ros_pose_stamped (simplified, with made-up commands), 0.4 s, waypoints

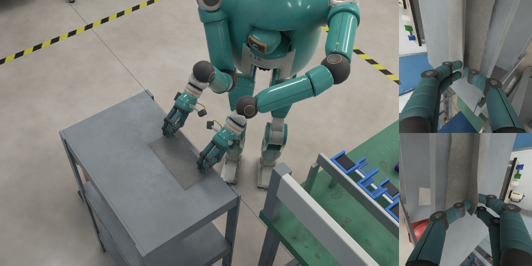R 539 -294 926, 62 -37 -69, 60 -35 72, 0, tips 0 2 144, 12 25 145, -12 12 148. L 659 -154 927, 56 -45 -70, -54 44 -72, 0, tips 0 1 145, 12 -14 148, -12 -14 148. Camera 1505 -39 2152, -62 -10 -78, -17 99 1
right_pose: {position: {x: 0.5387, y: -0.2940, z: 0.9263}, orientation: {x: 0.799, y: 0.457, z: 0.189, w: 0.343}}
right_gripper: {position: 0.0000}
right_thumb: {thumb_x: 0.0000, thumb_y: 0.0022, thumb_z: 0.1437}
right_index: {index_x: 0.0115, index_y: 0.0246, index_z: 0.1452}
right_middle: {middle_x: -0.0115, middle_y: 0.0119, middle_z: 0.1480}
left_pose: {position: {x: 0.6595, y: -0.1537, z: 0.9267}, orientation: {x: -0.397, y: 0.831, z: -0.350, w: 0.170}}
left_gripper: {position: 0.0000}
left_thumb: {thumb_x: 0.0000, thumb_y: 0.0012, thumb_z: 0.1453}
left_index: {index_x: 0.0115, index_y: -0.0136, index_z: 0.1477}
left_middle: {middle_x: -0.0115, middle_y: -0.0143, middle_z: 0.1475}

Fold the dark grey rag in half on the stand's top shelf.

right_pose: {position: {x: 0.5398, y: -0.2957, z: 0.9301}, orientation: {x: 0.796, y: 0.455, z: 0.193, w: 0.349}}
right_gripper: {position: 0.0128}
right_thumb: {thumb_x: 0.0000, thumb_y: -0.0159, thumb_z: 0.1451}
right_index: {index_x: 0.0115, index_y: 0.0181, index_z: 0.1457}
right_middle: {middle_x: -0.0115, middle_y: 0.0156, middle_z: 0.1463}
left_pose: {position: {x: 0.6605, y: -0.1533, z: 0.9305}, orientation: {x: -0.395, y: 0.831, z: -0.351, w: 0.174}}
left_gripper: {position: 0.0112}
left_thumb: {thumb_x: 0.0000, thumb_y: 0.0159, thumb_z: 0.1452}
left_index: {index_x: 0.0115, index_y: -0.0156, index_z: 0.1467}
left_middle: {middle_x: -0.0115, middle_y: -0.0156, middle_z: 0.1465}
